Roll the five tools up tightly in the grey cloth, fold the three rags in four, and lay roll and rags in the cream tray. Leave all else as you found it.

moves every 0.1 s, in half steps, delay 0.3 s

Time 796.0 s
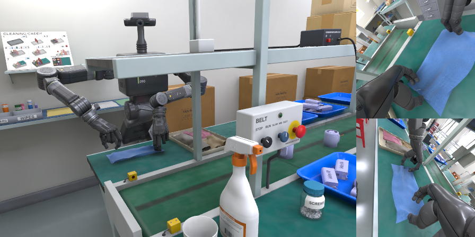C516 R419604509505600499598495481035t515522624i523572625m506572625r490540566l478540559e336529556 L470613523499599514495486599036t516479624i524429626m506427625r490459565l478461559e525552597

L510490489i500498500e498488495
L508482493
L504470497
L502466501
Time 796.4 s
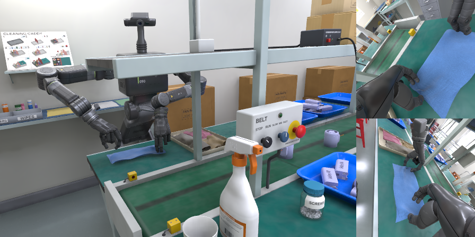C516 R419604509505600499598495481035t515522624i523572625m506572625r490540566l478540559e336529556 L473613519500599514495486599036t516479624i524429626m506428625r490459565l478461559e525551596

L499468502
L499476502
hold
L501494503
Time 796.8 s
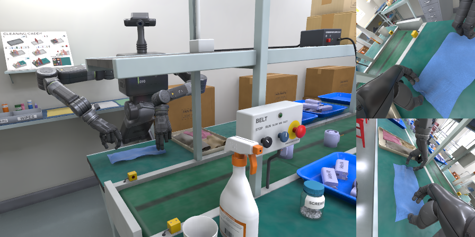C516 R419604509505600499598495481035t515522624i523572625m506572625r490540566l478540559e336529556 L473608518500599514495486599036t516479624i524427625m506427625r490459565l478461559e525548595

L501496503
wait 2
R504496500500496500500t500496500i500504500m500504500 L497498505497506501500t499506500i500494500m500494500
R512496495502492501500 L495498511496512500500
R519498489502488501500 L492498516496520500500
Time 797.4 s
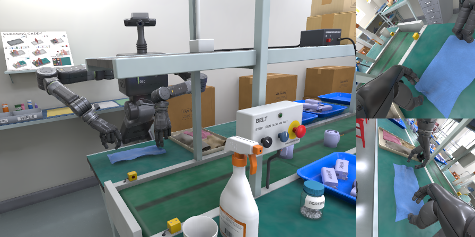C516 R419604509505600499598495481035t515522624i523572625m506572625r490540566l478540559e336529556 L473606518500599514495486599036t516479624i524427625m506427625r490459565l478461559e526548595

R523498485501486503500 L490498520496526500500i500499500
R523498485501484503500e532500467 L485498521496530500500
R524496483501482503500 L485498521495530502500
R523496485504482502500 L487498520495530502500
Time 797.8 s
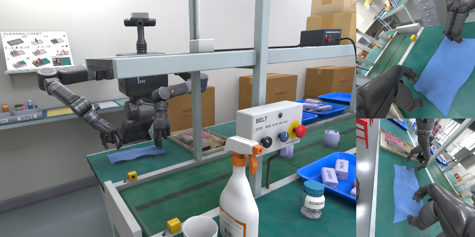C516 R421604507505600500599495487043t515518624i523576625m506576625r490540566l478540559e339530552 L472606520501599512505488599048t515484624i524422626m506422625r490459565l478461559e528548597

R525496486504484502500 L487498520493530501500e515496505
R525496486502484501500 L487496520494530499500
R526496484501482503500 L486496522494530499500
R524498483503482504500 L486496522496530500500
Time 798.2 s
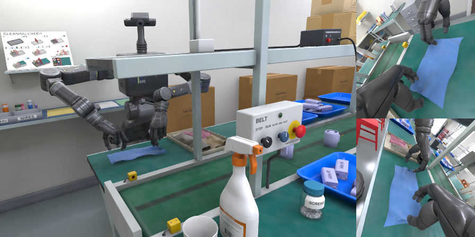C516 R426604503503600503600497499043t515518624i523576625m506576625r490540566l478540559e346530546 L469606524503600508525492596048t515485624i524422626m506422625r490459565l478461559e532549599

R526496484503484504500 L487498520495530502500
R525498486502484501500 L487498520495530502500
R524498488502482501500 L487498520496530500500
R523498489501482503500 L488498519496530500500
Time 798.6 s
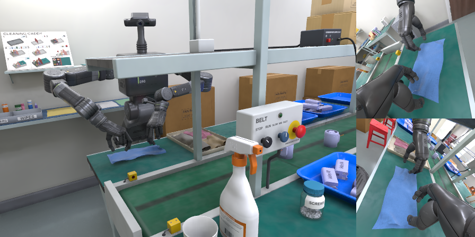C516 R431604500501600505599499511043t515518624i523576625m506576625r490540566l478540559e354532541 L466605527504600503545495589048t515485624i524422626m506422625r490459565l478461559e535548600

R529496492501484503500 L489498517493528501500
R535496498502484501500 L489498517495526502500
R541498503502484501500 L487498516496526500500
R547500513502486501500 L487500512498524499500
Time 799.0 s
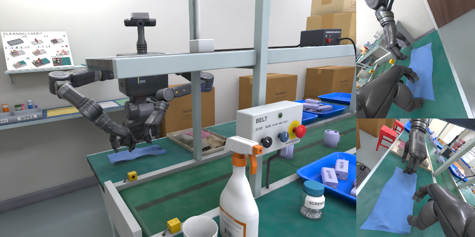C516 R436604497499600506597500523043t515518624i523576625m506576625r490540566l478540559e362533536 L464605530504600499562498578048t515485624i524422626m506422625r490459565l478461559e537549601

R553500520502486501500e541500485 L489500508498522499500
R554500525502486501500 L490500506497522501500
R555500528500486500500 L493500505496522500500
R556502531500488500500 L493502505496522500500
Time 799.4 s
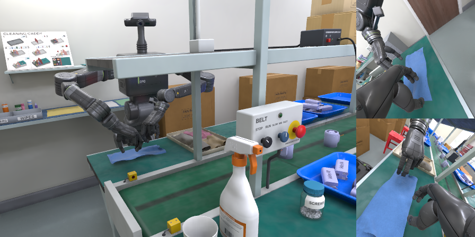C516 R444604498498600508595499533043t515518624i523576625m506576625r490540566l478540559e370534533 L461606533504600495575500566048t515485624i524422626m506422625r490459565l478461559e536549601

R554502530500488500500 L493502505498520499500
R547504526 L494504504498512499500
R539506524500496500500 L496504503500506500500
R535508524e522500496 L498506504e496498498
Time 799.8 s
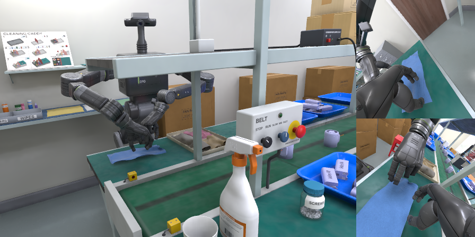C516 R455605503497600508591500541043t515518624i523576625m506576625r490540566l478540559e378536531 L459606533503600492584502554048t515485624i524422626m506422625r490459565l478461559e536549601

R535508524 L501506503
R535508524 L501506503
R532508525 L501508503
R525506522 L501506503
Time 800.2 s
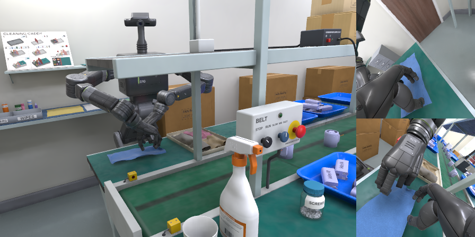C516 R463607508496600508590500544043t515518624i523576625m506576625r490540566l478540559e383536530 L459608533503600492587501550048t515485624i524422626m506422625r490459565l478461559e535549601

R520504517 L502504501
hold
R504498505
hold
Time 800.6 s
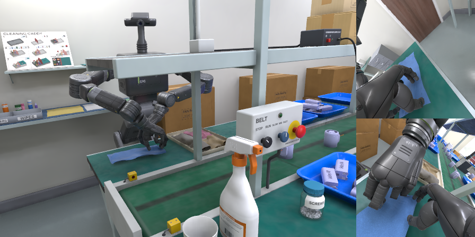C516 R469609512497600508590500544043t515518624i523576625m506576625r490540566l478540559e386537529 L459610533503600492587501550048t515485624i524422626m506422625r490459565l478461559e535550601

hold
R501500503 L501500503
R501504503 L501504503499498502500
R501510503 L502510501499494502500
R499512502498500499500 L502512501501494503500
R499514502 L503514499501494503500
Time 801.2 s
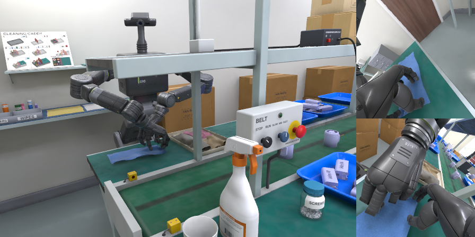C516 R470610513497600508590500544043t515518624i523576625m506576625r490540566l478540559e387538529 L459610533503600492586501550048t515485624i524422626m506422625r490459565l478461559e534551601

R501514503 L503512499501494503500
R501512503498500499500 L502510501501494503500
R501508503 L502506501
L502504501500498500500
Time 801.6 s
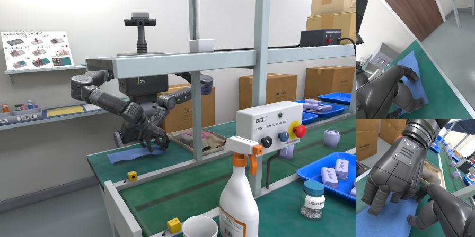C516 R469613513497600507590499544043t515518624i523576625m506576625r490540566l478540559e387539530 L459613533501600493584503554048t515485624i524422626m506422625r490459565l478461559e534553602

Lt501500501
R499502502500500500500
Rm500500501
hold
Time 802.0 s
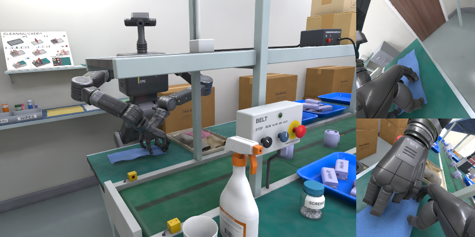C516 R470614513498600507590499544043t515518624i523576625m506576625r490540566l478540559e387540530 L459614532501600493583503556048t514485624i524422626m506422625r490459565l478461559e534553602

Rt500505500i500496500m500496500 L501504503t500495500i500505500m500504500
R497502501 L499504502
R494502499i500496500m500495500 L496504498i500505500m500504500
R492500498t500504500i500496500 L495504497t500494500i500506500m500504501
R492500498m500496500 L494504499i500506500m500504501
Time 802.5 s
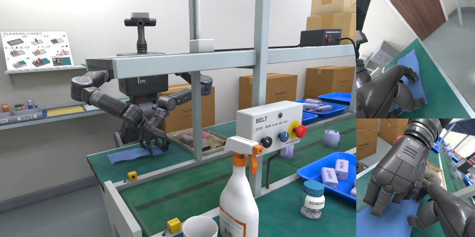C516 R470614513498600507590499544040t515519624i523574625m506575625r490540566l478540559e387540530 L459614532501600493583503556046t515485625i524424626m506423625r490459565l478461559e534553602

R494502499t500503500i500496500m500496500 L496504500i500506500m500505500
R494502499t500503500i500496500m500496500 L496504500t501493500i500506500m500506500
R494500499t500503500i500496500m500496500 L496504500i500506500m500506500
R492500498t500503500i500496500m500496500 L496504500t501493500i499507500m500505500
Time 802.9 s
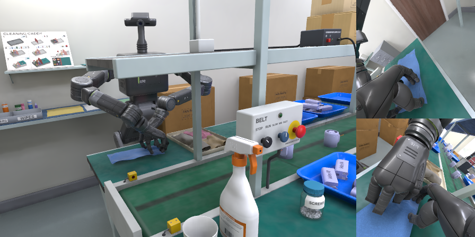C516 R469614512498600507590499544031t515524624i523570625m506571625r490540566l478540559e386540530 L458614532501600493583503556039t514483625i524430626m506429626r490459565l478461559e533553601

R492500498t500503500i500496500m500496500 L496504500t501492499i499507499m500506499
R494500499t499503500i500496500m500496500 L496506500t501491499i500507499m500506499
R494500499t499503500i500496500m500496500 L496504500i500507500m500505500
R494500499t500503500i500496500m500496500 L496504500t500493500i500505500m500504500
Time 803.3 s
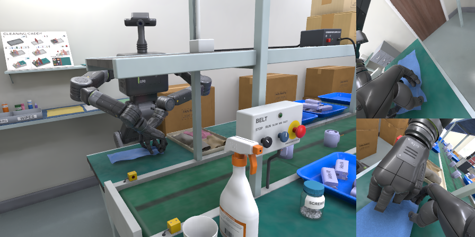C516 R468614512498600507590499544023t516528624i523565625m506567625r490540566l478540559e385540530 L457614531501600493583503556028t514479625i524436626m506435626r490459565l478461559e532553600

R494502499t500503500i500496500m500496500 L496504500t500494500i500506500m500504500
R496502500t500503500i500496500m500496500 L497504501t500495500i500506500m500505500
Rt500503500i500495500m500496500 Lt500494500i500506500m500505500
R496500503t500503500i500495500m500495500 Lt500494500i500507499m500505500
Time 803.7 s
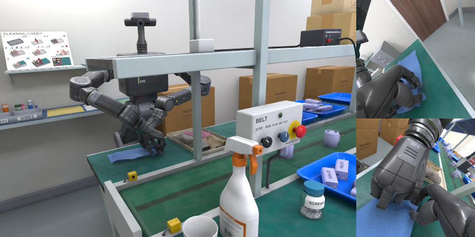C516 R467614511498600507590499544015t515531624i524560625m507563625r490540566l478540559e385540530 L456614530501600493583503556013t515471625i524444626m506442625r490459565l478461559e531554600

Rt500504500i500495500 Lt500494500m500505500
Rt500504500i500494500m500495500 L502502505t500493500m500505500
R499500502t500504500i500494499m500495500 Lt500493499i499503499m500505500
Rt500504500i500493498m500495500
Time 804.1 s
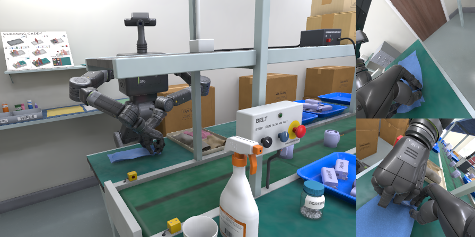C516 R466614511498600507590499544008t515534624i524555626m507559625r490540566l478540559e384540530 L456614530500600493583504556002t515466625i524450626m506448625r490459565l478461559e530554600

Rt500505500m500495500 Lt501489497i498505498m500505497
Rt500506500i499496499m500494500 Lt502482494i497508497m499508495r500500497l501499498
Rt500502499m499494499 Lt502477492i496510496m499510494
Rt500507498i498498499m499497498 Lr500500497l501499497
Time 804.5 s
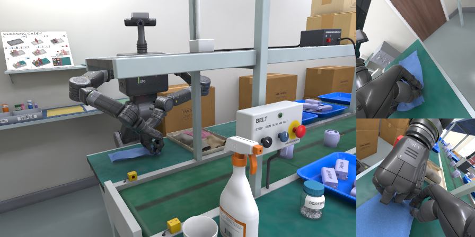C516 R466614511498600507590499544001t515536625i525550625m507555626r490540566l478540559e384540530 L456614530501600493583503556000t515465626i525451625m506450627r490459565l478461559e531554600

Rt501515496i497494498m499494497r500500499l501500499 Lr500500497
Rt502522493i497492497m499492496r500500497l501500497 Ll500500498
Rt502524491i497491496m499490495 Lr500500497l500500498
Rt502523492r500500497 Ll500500498
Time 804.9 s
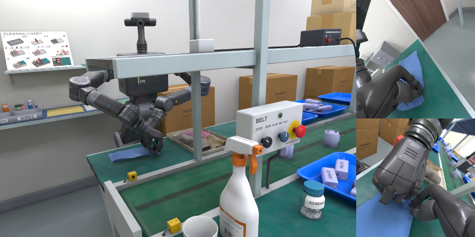C516 R466614511498600507590499544000t515536625i524549625m506552626r490540566l478540559e384540530 L456614530501600493583503556000t514464626i524451625m507451626r490459562l479460557e531554600

Rr500500497l501500498 Lr500499497l500499498
R501500503l501500498 Ll500499498
R501498503r500500497l500500498e504494497 L501500503r500499497l500499498
R501494503r500500497l500500498 L501494503r500499498l500499498
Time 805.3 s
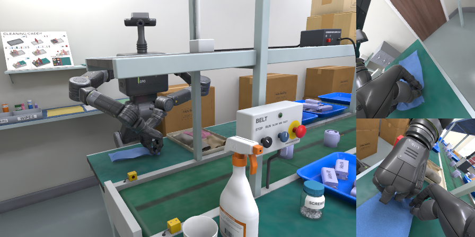C516 R466614511498600507590499544000t514538625i524551626m506553626r490540562l479540556e384540530 L456614530501600493583503556000t514464626i524451625m507451626r490459559l479460554e531554600

R501486503l500500498 L501488503
R501480503r500501498l500501498 L501482503r500499499
R501476503l500501498 L498476504
R501474503t503521492r499501498 L498474504
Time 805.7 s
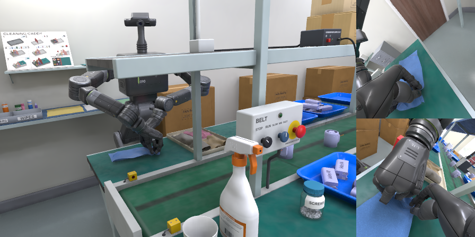C516 R466613511498600507590499544000t514539625i524551626m506553626r490540559l479540554e384539530 L456613530501600493583503556000t514464626i523452625m507451626r490458556l478458551e531553600

R502472501r499501499l500501499 L501472503
R502470501 L501470503
R501468503r500502499 L501468503e505478496
R501466503 L501466503
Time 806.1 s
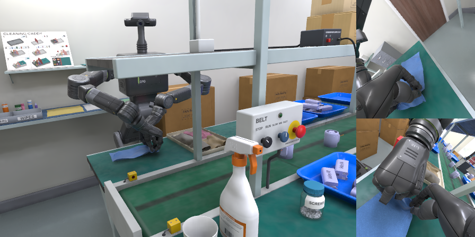C516 R466609511498600507590499544000t514539625i524551626m506552626r490541557l479541552e383537530 L456609530501600493583503556000t514464626i523452625m507451626r490457556l478458551e532551599

R501462503 L501464503
R501462503 L500464504
R501462503 L501462503
R500464500e499480497 L501464503
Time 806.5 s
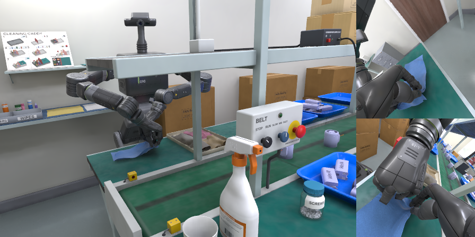C516 R466603511498600507590499544000t514539625i524551626m506552626r490543556l478541551e382534530 L456603530501600493583503556000t514464626i523452625m507451626r490457556l478458551e533547599

R500470500 L501470503
R501478503 L499478502
hold
R501494503
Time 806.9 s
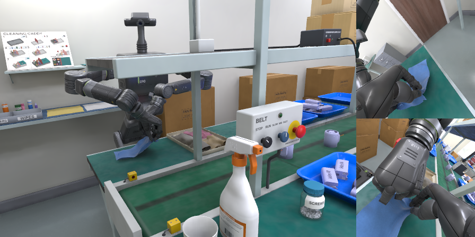C516 R466596511498600507590499544000t514539625i524551626m506552626r490543556l478541551e381530529 L456596530501600493583503556000t514464626i523452625m507451626r490457556l478458551e534544598

L501498503
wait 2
R501490503 L503490504
R503480504 L502478505
R504462506 L504460506
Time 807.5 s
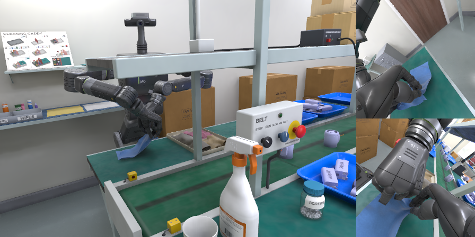C516 R466594511498600507590499544000t514539625i524551626m506552626r490543556l478541551e381530529 L456594530501600493583503556000t514464626i523452625m507451626r490457556l478458551e534543598

R504448506 L504446506500498500500
R505440507 L505438507e508462497
R505440507500498500500 L503436508
R505440507 L504436509
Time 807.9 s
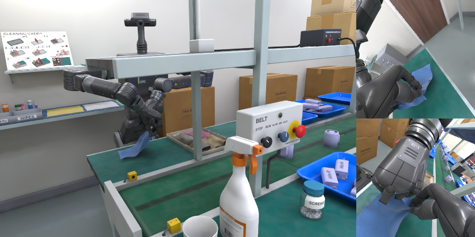C516 R466588511498600507590499544000t514539625i524551626m506552626r490543556l478541551e380527530 L456588531501600493583503556000t514464626i523452625m507451626r490457556l478458551e535540598

R505438507e499470502 L504436509
R505438507 L505434507
R505438507 L505436507
R505440507 L505436507500498500500
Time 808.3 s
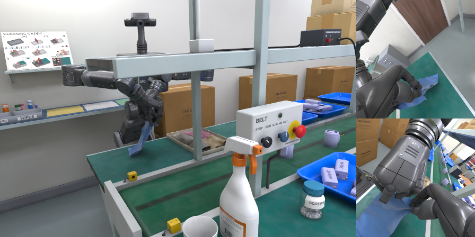C516 R467576512498600507590499544000t514539625i524551626m506552626r490543556l478541551e380522530 L457575532501600493582503556000t514464626i523452625m507451626r490457556l478458551e537533598

R505438507 L505436507
R507440508500498500500 L504436509
R508442511e511472501 L506440510e504464502
R515448514 L513444514
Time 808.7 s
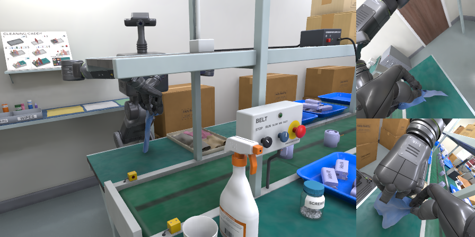C516 R468564513498600507590499544000t514539625i524551626m506552626r490543556l478541551e380517530 L458563532501600493582503557000t514464626i523452625m507451626r490457556l478458551e537526598

R520454517 L520454517
R531464523 L530464524500498500500
R541474530 L539474529
R549484536500498500500 L549482536
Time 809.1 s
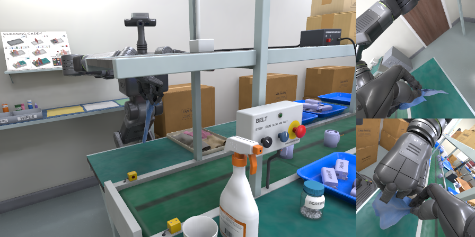C516 R471554515498600507589499545000t514539625i524551626m506552626r490543556l478541551e382513530 L460552535501600493582503557000t514464626i523452625m507451626r490457556l478458551e539520599

R556492540e540490496 L554490539
R560496542500498500500e547488497 L558496541500498500500
R561498543e548490498 L559498543
R561496543500498500500e550494499 L560496544
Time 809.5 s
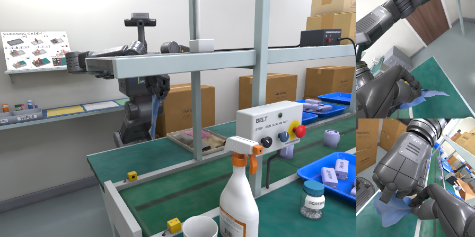C516 R480551522498600507589499546000t514539625i524551626m506552626r490543556l478541551e389510529 L469548541501600493581503558000t514464626i523452625m507451626r490457556l478458551e547519605

R559498543e552494500 L559498543
R560496542e553490502 L560498542502498501500
R560498542498498499500 L558498541
R560498542 L557498542
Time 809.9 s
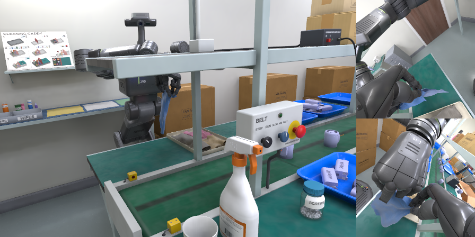C516 R492550530497600507588499547000t514539625i524551626m506552626r490543556l478541551e399508529 L481548549501600493581503559000t514464626i523452625m507451626r490457556l478458551e557521615

R559498543 L557496542
R559496543 L560496542501498498500e534502560
R560496542500498500500 L560498542e533498564
R560496542 L558496541
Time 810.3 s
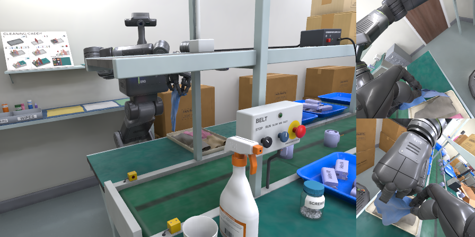C516 R504550538497600507588499548000t514539625i524551626m506552626r490543556l478541551e409507530 L493548557501600493580504559000t514464626i523452625m507451626r490457556l478458551e565523626

R559498543 L557498542500498500500
R558498541e560492519 L557496542
R558498541499498497500 L558498541
R558498541 L556498540
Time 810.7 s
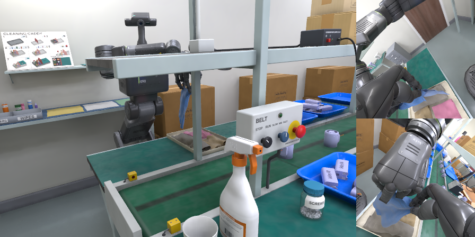C516 R516550547497600507587500549000t514539625i524551626m506552626r490543556l478541551e421506533 L505548565501600493580503561000t514464626i523452625m507451626r490457556l478458551e571523639

R556500540 L556500540502498501500
R551502537500498500500 L551502537
R545504534e553500527 L544506533501498498500
R541506530 L539506529
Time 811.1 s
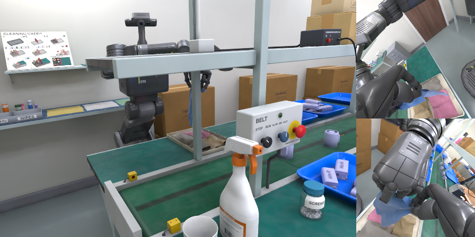C516 R528550555497600506587499550000t514539625i524551626m506552626r490543556l478541551e432506538 L517548573501600493579504561000t514464626i523452625m507451626r490457556l478458551e574526652

R536508525 L536506525
R535510524 L536508525
R536510525501498498500e540524523 L535510524500498500500
R536510525e544526524 L535512524
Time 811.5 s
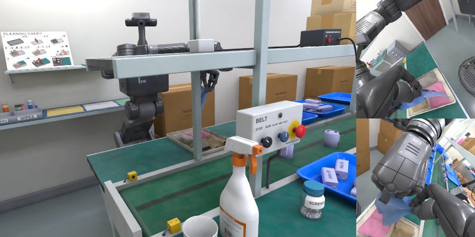C516 R537552561497600507586499550000t514539625i524551626m506552626r490543556l478541551e442506543 L526550579502600493578503562000t514464626i523452625m507451626r490457556l478458551e575527662

R536512525e540522527 L536512525
R531510523498500499500 L531510523
R522506518 L522506518
R512502511 L512502511
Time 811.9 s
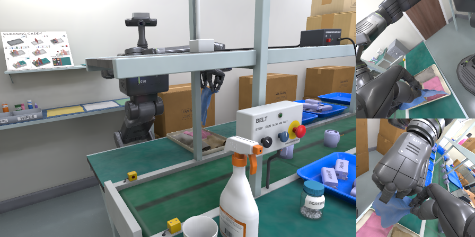C516 R545555566497600507586499551000t514539625i524551626m506552626r490543556l478541551e450511548 L534553584501600493578503563000t514464626i523452625m507451626r490457556l478458551e575528670

hold
hold
L496498500500498500500
hold
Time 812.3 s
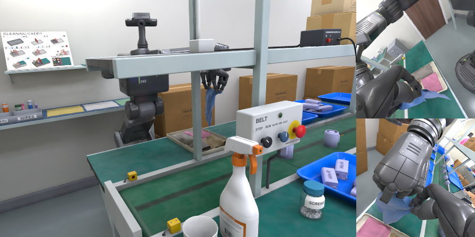C516 R549556569497600506586499551000t514539625i524551626m506552626r490543556l478541551e453512551 L537554587501600493578503563000t514464626i523452625m507451626r490457556l478458551e575528674

R496498500
R494498499
hold
hold
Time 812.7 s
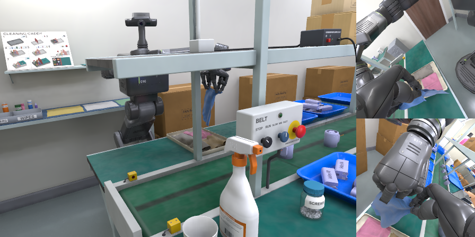C516 R549556569497600507586499551000t514539625i524551626m506552626r490543556l478541551e453512551 L537554587501600493577503563000t514464626i523452625m507451626r490457556l478458551e575528674

hold
hold
hold
hold
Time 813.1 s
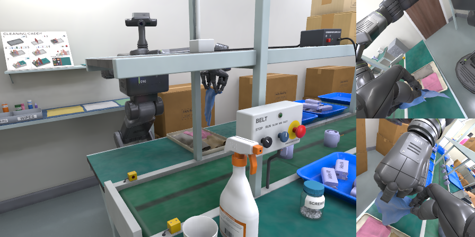C516 R549556568497600507586499551000t514539625i524551626m506552626r490543556l478541551e453512550 L537554587501600493577503563000t514464626i523452625m507451626r490457556l478458551e575528674

hold
hold
hold
hold
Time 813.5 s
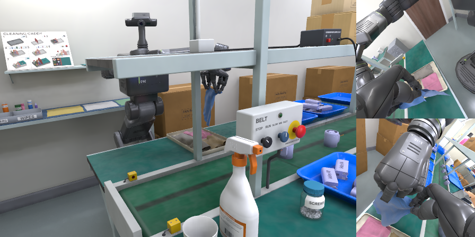C516 R549556568497600507586499551000t514539625i524551626m506552626r490543556l478541551e453512550 L537554587501600493577503563000t514464626i523452625m507451626r490457556l478458551e575528674

hold
hold
hold
hold
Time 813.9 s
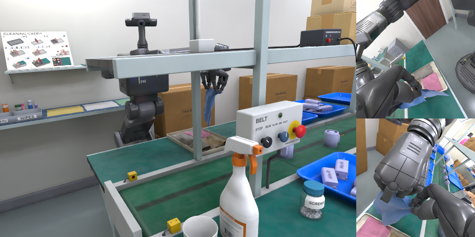C516 R549556568497600507586499551000t514539625i524551626m506552626r490543556l478541551e453512550 L537554587501600493577503563000t514464626i523452625m507451626r490457556l478458551e575528674

hold
hold
hold
R501498503500498500500 L501500503
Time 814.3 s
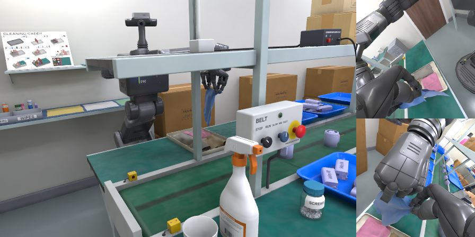C516 R549556568497600507586499551000t514539625i524551626m506552626r490543556l478541551e453512550 L537554587501600493577503563000t514464626i523452625m507451626r490457556l478458551e575528674

R507498504500496500500 L507502504500498500500
R516498508500496500500 L514506507500496500500
R520498510500494500500 L518510509500494500500
R521498511500494500500 L518512509500494500500
R520502510500494500500 L515514505500494500500
R514508507 L511516505
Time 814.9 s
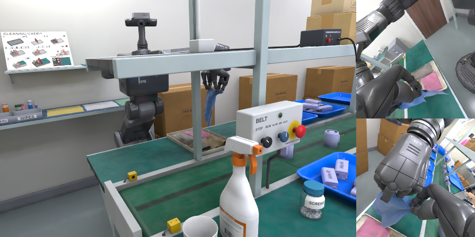C516 R551556569497600507585499553000t514539625i524551626m506552626r490543556l478541551e457513554 L539555588501600493576503565000t514464626i523452625m507451626r490457556l478458551e575529677

R506516505 L507520504
R501520503 L501522503e498498508
R497522501 L499524502
R497520501 L499520502
